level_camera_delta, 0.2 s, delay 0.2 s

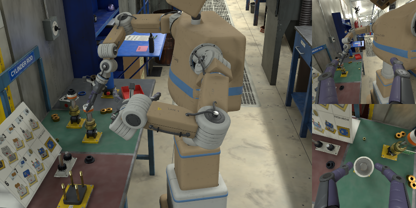R -364 819 1593, -51 86 -6, -12 0 99, 53, tips 0 -36 146, 0 34 146. L -84 529 1104, 9 7 99, 99 6 -9, 126, tips 0 75 146, 0 -74 147. Base. Camera 1013, -1 46 89, 100 3 0

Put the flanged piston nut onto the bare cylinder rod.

R501492501500501499509t500496500i500505500 L500500500500500500500 B500500500
